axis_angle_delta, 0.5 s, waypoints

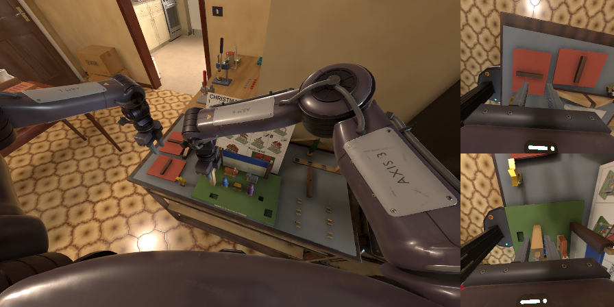R 444 110 126, 0 -1 -100, 97 -25 0, 28. L 544 361 143, 0 -1 -100, 99 -17 0, 36. Base. Head 4 52. Camera 132 9 674, 61 4 -79, 7 -100 0

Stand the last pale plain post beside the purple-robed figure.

right position: 0.0 -1.0 6.0; rotation: -0.01 0.99 -0.14 0.1; gripper: 3.8
left position: 0.0 0.0 0.0; rotation: -0.44 -0.12 0.89 0.6
base: 0.0 0.0 0.0
